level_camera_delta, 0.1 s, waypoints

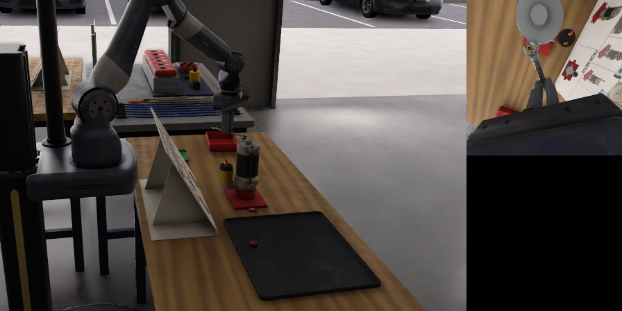R 5 571 1695, -1 100 0, -61 -1 -79, 10. Base. Camera 783, 2 36 93, 100 -4 0

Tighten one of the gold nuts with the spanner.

R511500513500528500490 B500499500
